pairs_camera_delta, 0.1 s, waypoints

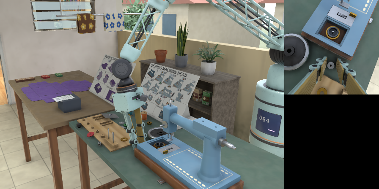R -14 213 1163, 20 96 18, -58 26 -77, 35. Base. Camera 610, -1 -95 -32

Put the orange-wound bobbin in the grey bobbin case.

rotation rx=+0.3 ry=+0.2 rz=-0.4 grip=-16 | base forward=+0 left=+0 turn_left=+0.0
